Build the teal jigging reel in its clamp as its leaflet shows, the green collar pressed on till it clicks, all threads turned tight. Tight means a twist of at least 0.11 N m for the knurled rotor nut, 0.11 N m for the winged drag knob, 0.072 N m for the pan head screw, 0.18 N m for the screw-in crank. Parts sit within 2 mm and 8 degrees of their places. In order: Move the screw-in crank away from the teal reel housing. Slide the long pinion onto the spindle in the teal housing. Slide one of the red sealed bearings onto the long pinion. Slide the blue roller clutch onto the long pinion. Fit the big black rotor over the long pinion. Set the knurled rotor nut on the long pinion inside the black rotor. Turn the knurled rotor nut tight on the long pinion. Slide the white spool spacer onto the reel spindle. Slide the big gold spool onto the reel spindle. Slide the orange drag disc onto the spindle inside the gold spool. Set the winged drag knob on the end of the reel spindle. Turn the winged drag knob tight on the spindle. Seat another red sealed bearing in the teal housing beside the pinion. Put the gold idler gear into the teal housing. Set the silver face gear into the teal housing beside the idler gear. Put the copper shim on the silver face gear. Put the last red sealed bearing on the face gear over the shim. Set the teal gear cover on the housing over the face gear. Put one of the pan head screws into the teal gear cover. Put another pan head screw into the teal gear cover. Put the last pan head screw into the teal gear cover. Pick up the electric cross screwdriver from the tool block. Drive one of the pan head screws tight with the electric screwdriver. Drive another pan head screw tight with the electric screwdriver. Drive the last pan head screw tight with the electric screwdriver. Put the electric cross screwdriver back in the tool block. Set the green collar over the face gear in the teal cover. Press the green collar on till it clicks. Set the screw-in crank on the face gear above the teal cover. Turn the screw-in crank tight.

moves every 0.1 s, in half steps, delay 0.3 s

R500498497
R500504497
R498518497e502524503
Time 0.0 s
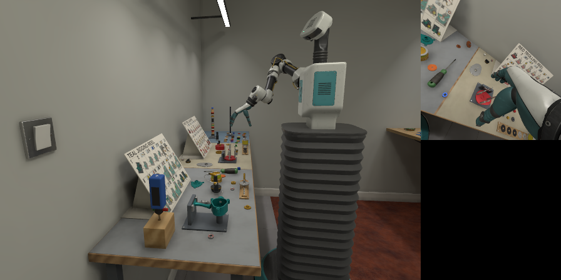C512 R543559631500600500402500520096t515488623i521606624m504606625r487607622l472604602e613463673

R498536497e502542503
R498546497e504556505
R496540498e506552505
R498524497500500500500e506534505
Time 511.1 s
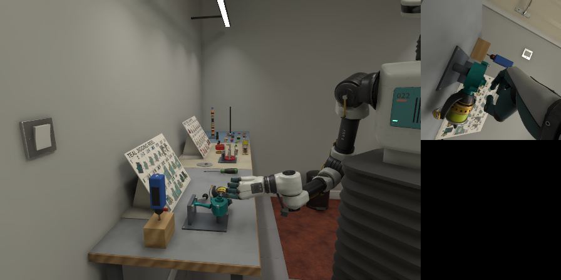C512 R511594461432525569428493431005t517533606i518561608m506543574r490540566l478539560e627584486

R505446491473500475500
R507446490473500475500
R507452490477500477500
R504468492485500484500
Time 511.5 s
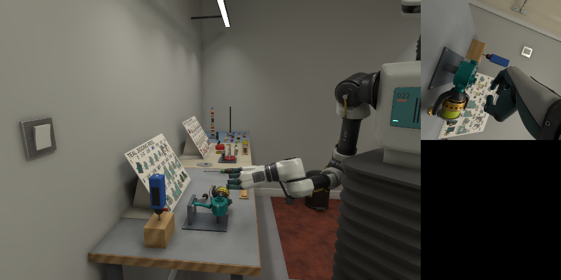C512 R513585460436539566426493433005t517533606i518561608m506543574r490540566l478539560e626585483

hold
R500496497
hold
hold
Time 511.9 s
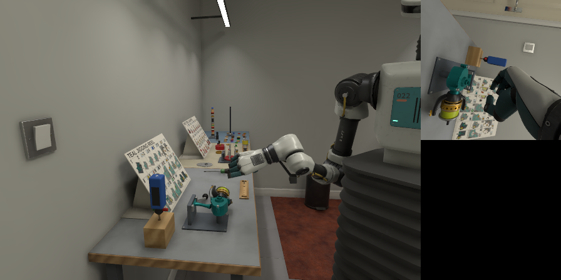C512 R514578458442556559426494433005t517533606i518561608m506543574r490540566l478539560e619585482

Rt500499501i500501502m500501501
Rt501494508i499510511m500501509r500499505l501500501
Rt501477517i498525517m498513534r499501525l502497513
Rt500464515i502537512m497543547r498527550l499509537
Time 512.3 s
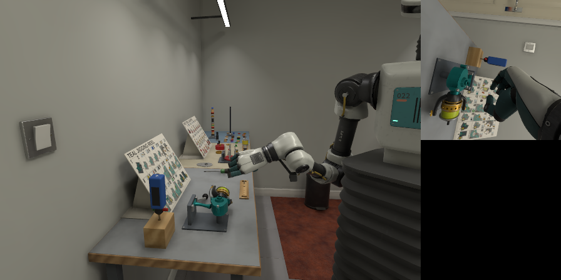C512 R514578458442556559426494433005t517532607i518562609m506543574r490540566l478539560e619586482

Rt499468508i504529504m498557537r498560547l493541546
Rt498479500m500541514r499558526l492565526
Rt498490498i502506499m501522501r500533505l493551504
Rm500510499r500514498l500523494
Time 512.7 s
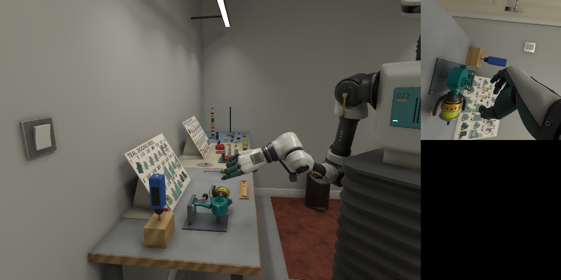C512 R514578459442556559426494433078t517498625i519600625m503582624r488567618l477550600e619586482

Rr500508498l500509496
R494496495497502500500t499512501i500494501m500491500r500496499l501494503
R466488486488510497500t500518502i500488501m500487501r500489500l500490504
R435478474475520494500t500516501i500490500m500488500r500488500l501490504
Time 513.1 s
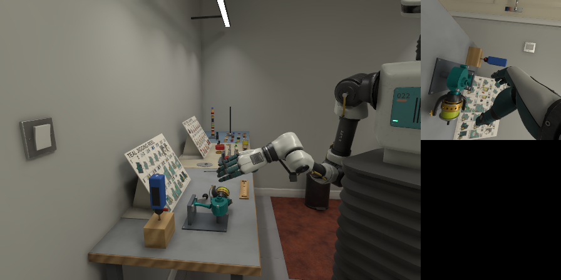C512 R514578459442556559426494433096t515488623i521605624m504605625r488604622l472601604e619586482

R417470468468526492500t500512500i500493499m500488500r500488500l500493502
R416468466467526490500t500505500i500492499m500490500r500489500l500497500
R420466468469526489500t500504500i500491500m500495500r500495500l499499499
R422466471469526489500i500496500m500497500r500497500l499502499
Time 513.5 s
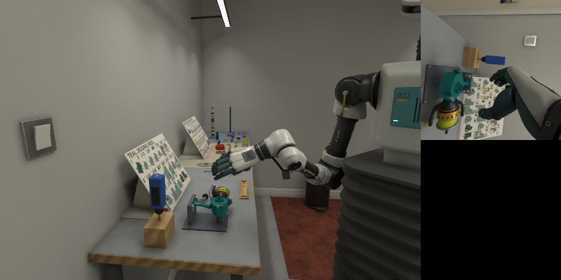C512 R504576455451566557419488443069t515507624i521592626m504589625r488590622l473587610e605586474

R425464472467524490500t500501500m500499500l499502498
R426464473467524490500t500509500i500496500m500496500
R429464474469524489500t499500500i501500500m500499500
R430464475469524489500t500509499i500495499m500497499
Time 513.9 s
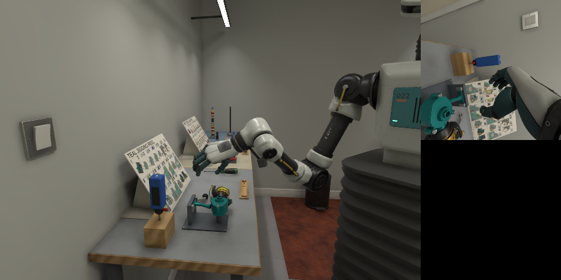C512 R488570449466581548409485461058t515511624i521585626m504583625r488584622l473584611e583580464

R433464476469524489500t500497500i500499500m500501500
R434468477470524490500
R434474477469524489500i500502500
R433478478469524489500i500501500
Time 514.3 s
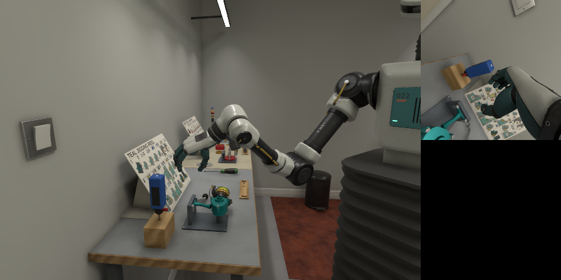C512 R475564444480592534403486480049t515517624i521581625m504581625r488583622l472585609e566570456

R434484480469524489500t500499500
R438490482469524489500
R448498485471522489500
R459500486478518491500
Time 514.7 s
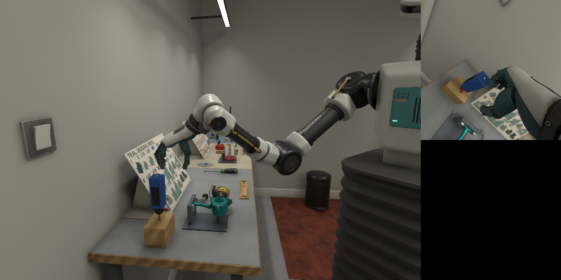C512 R461561439493599515400493499055t515512625i521582625m504582625r488583622l472585609e554557450

R478500491488510497500
hold
hold
R504496499
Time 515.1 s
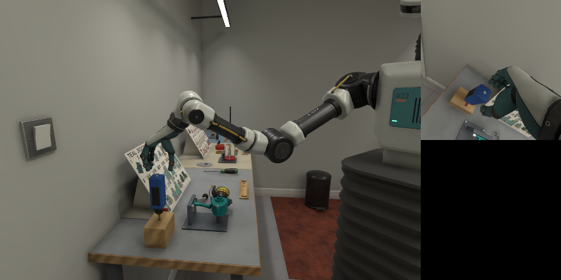C512 R453562436500600501401500512055t515512625i521582625m504582625r488583622l472585609e548547447

R502496499500500500500
R500502497
R494524489500502500500
R489548483
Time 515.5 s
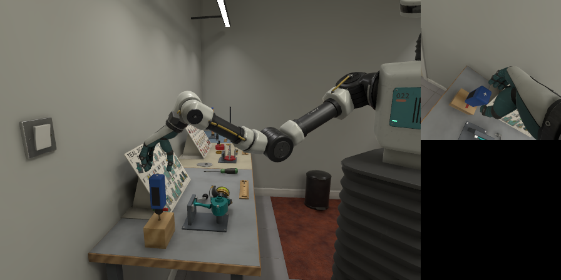C512 R452562436500600500401500512056t515512625i521582625m504582625r488583622l472585609e548547447

R493558485500502500500
R498556494
R503556500
R503556500
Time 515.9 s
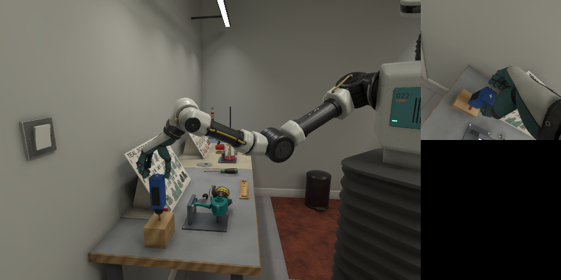C512 R450570433500600500401500513056t515512625i521582625m504582625r488583622l472585609e549548446

R504556499
R504552499
R504534499
R503512498
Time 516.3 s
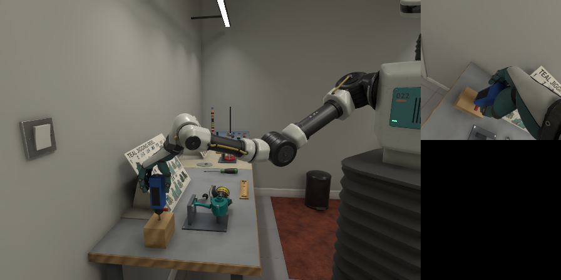C512 R450582433500600500401500514056t515512625i521582625m504582625r488583622l472585609e551551446

hold
R503498500
hold
hold
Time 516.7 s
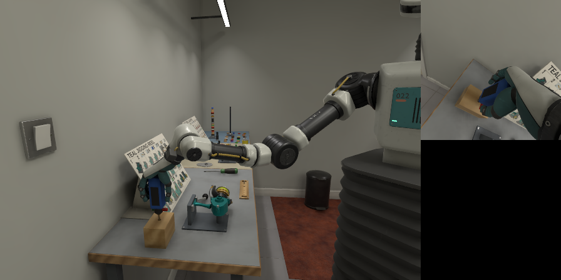C512 R450587433500600500401500514056t515512625i521582625m504582625r488583622l472585609e552553446

hold
hold
R504496499
R506494501
hold
R506494501
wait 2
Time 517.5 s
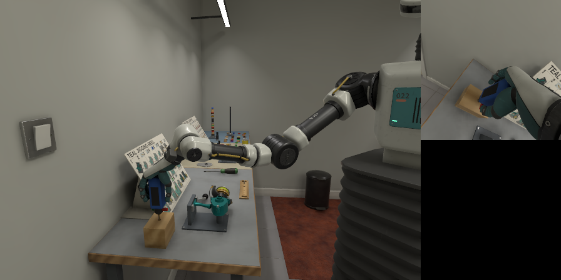C512 R451587433500600500401500514056t515512625i521582625m504582625r488583622l472585609e552553447

Rt500501500i500499500m500499500r500499500l500498500
Rt500505500i500495500m500495500r500495500l500494500
Rl500494500
Rt500504500i500495500m500495500r499495500l500494500
Rt500504500i500495500m500495500r499495500l500494500
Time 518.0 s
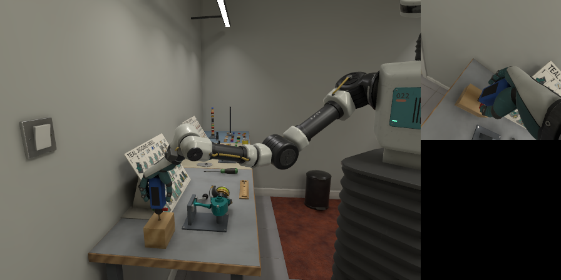C512 R451587433500600500401500514052t515513625i521581625m504580625r488582622l472582609e552553447

Rt500504500i500495500m500495500r500495500l500494500
Rt500499500i500495500m500499500r500495500l500494500
Rt500508498i500495499m500497499l500498500
Rt502525494i500487497m500493498r500496499
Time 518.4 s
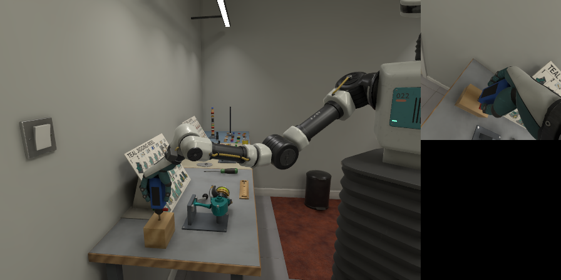C512 R451587433500600500401500514042t515518625i521575626m504575626r487575622l472574609e552553447

Rt504538486i499480494m500489496r501494499
Rt504537486i499478494m501488496r501493498
Rt503538485i499476493m501486496l500497500
Ri500475493
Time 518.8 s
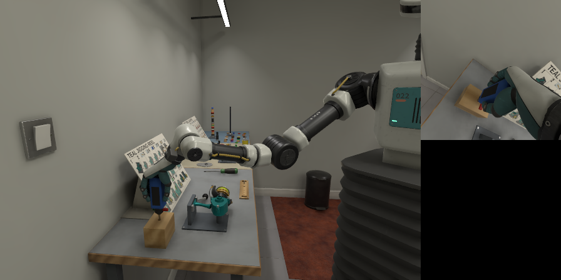C512 R451587433500600500401500514036t516523624i521574625m504574625r487573622l472572609e552554447

hold
hold
R504492499
R503474500
R504450502
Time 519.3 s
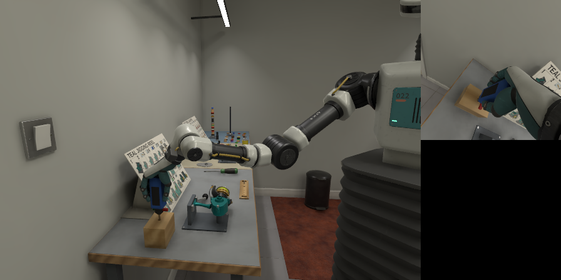C512 R451587433500600500401500514035t516523624i522573625m504573625r487573621l472569609e552553447

R504428502
R506420501
R503420500
R502422499
